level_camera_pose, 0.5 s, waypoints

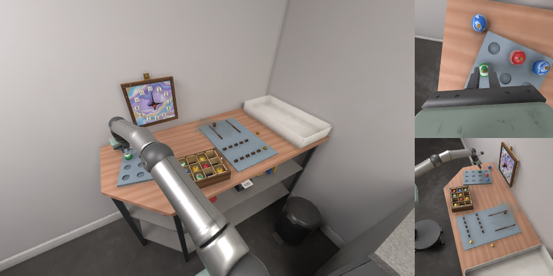R -464 618 676, -25 93 27, 74 0 68, 19. Camera 703, 0 62 78, 100 0 0
R384654419475593527574500568019

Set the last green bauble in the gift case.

R384659419
